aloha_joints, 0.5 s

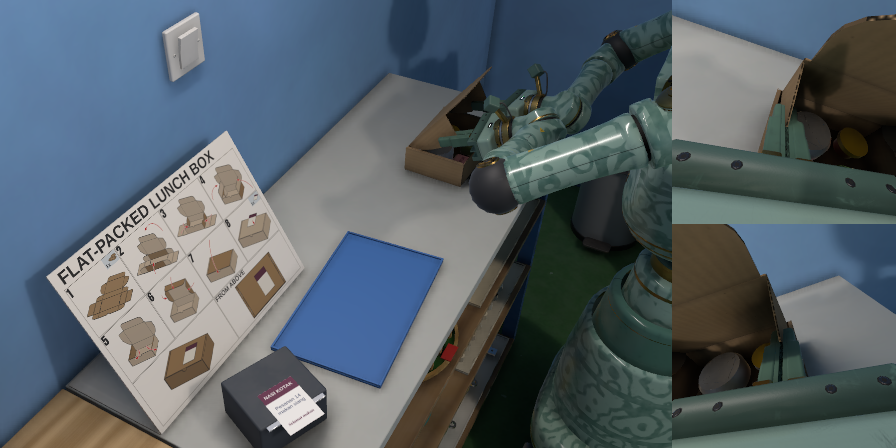R joints 53 27 -89 114 5 -111 131, 513 -84 96, 97 -6 -23, -8 -99 -6, 1. L joints 69 28 -99 118 28 -115 141, 517 92 100, 92 6 -39, 8 -100 5, 1. Torso joints 315. Base. Camera 60 1347 971, 38 -66 -64, -87 -50 0
[1.206, 0.496, -1.729, 2.060, 0.494, -2.009, 2.456, 0.01, 0.930, 0.470, -1.551, 1.994, 0.088, -1.930, 2.285, 0.01, 0.315, 0.000, 0.000, 0.000]

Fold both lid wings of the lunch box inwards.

[1.203, 0.491, -1.877, 1.980, 0.219, -1.953, 2.528, 0.00, 0.939, 0.475, -1.592, 1.953, 0.038, -1.892, 2.288, 0.01, 0.316, 0.000, 0.000, 0.000]
